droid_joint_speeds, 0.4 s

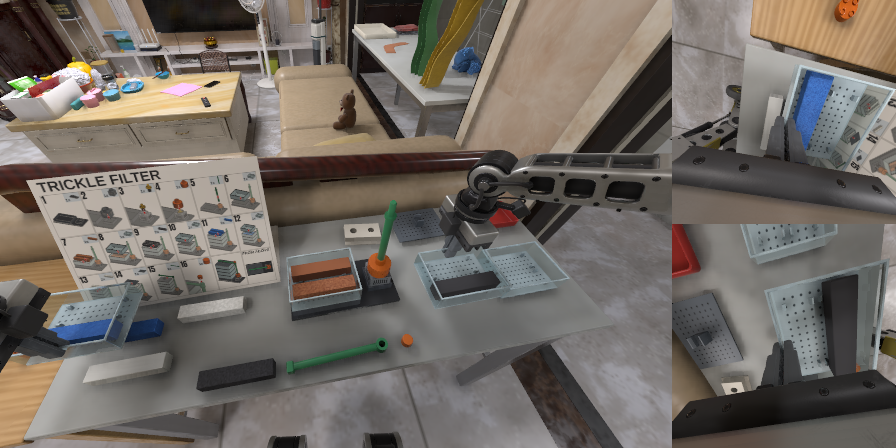R joints 88 52 -111 98 -94 68 -53, 445 -264 862, 0 0 -100, -99 -16 0, 3. L joints 52 104 -81 121 -97 61 -62, 255 450 881, 0 0 -100, 99 15 0, 3. Torso joints 441. Base. Camera 119 -2 1313, 67 -2 -74, -3 -100 0

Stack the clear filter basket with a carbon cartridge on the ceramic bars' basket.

[0.01, 0.05, -0.01, 0.12, -0.04, 0.00, 0.07, 1.00, 0.00, 0.00, 0.00, 0.00, 0.00, 0.00, 0.00, 1.00, 0.000, 0.000, 0.000, 0.000]
